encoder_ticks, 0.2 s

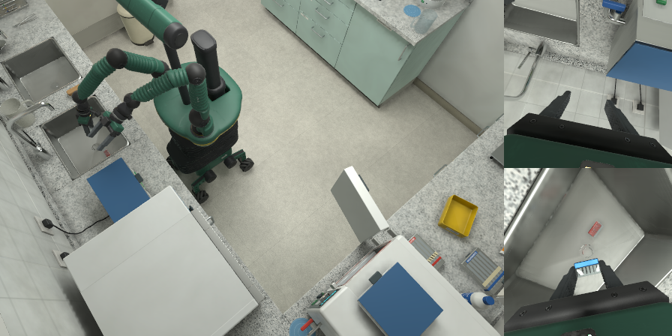R joints -17 31 -27 103 30 36 11, 568 -225 155, 28 3 -96, 60 77 20, 49. L joints -9 -13 12 123 -67 20 78, 545 89 454, 90 0 -44, 0 100 0, 77. Torso joints 554. Base. Camera 413 1095 1766, -25 -32 -92, -79 62 0
1857,2404,1735,3222,2390,2453,2176,49,1940,1902,2186,3444,1290,2272,2931,77,554,0,0,2048

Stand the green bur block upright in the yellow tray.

1790,2279,1685,3316,2314,2365,2178,39,1941,1903,2186,3443,1288,2271,2932,77,554,0,0,2048
